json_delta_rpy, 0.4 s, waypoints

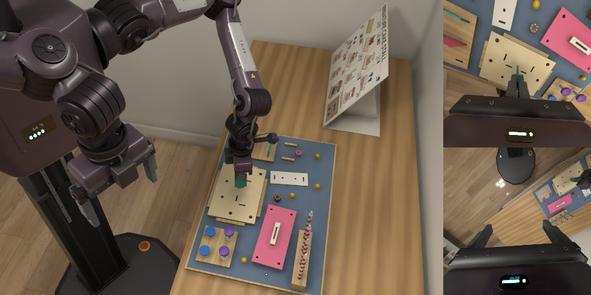R 376 -14 520, 0 0 -100, 0 100 0, 110. L 286 380 106, 0 0 -100, 77 -64 0, 3. Base. Camera 782 -181 1114, -46 45 -76, 72 70 -2

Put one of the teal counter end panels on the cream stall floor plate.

{"right": {"position": {"x": 0.9, "y": -0.6, "z": -0.4}, "rotation": {"roll": 0.0, "pitch": 0.1, "yaw": 0.0}}, "left": {"position": {"x": 33.8, "y": -31.1, "z": -6.7}, "rotation": {"roll": -0.1, "pitch": 0.2, "yaw": -18.8}, "grip": 0.00}, "base": {"forward": 0.1, "left": 0.0, "turn_left": 0.0}}
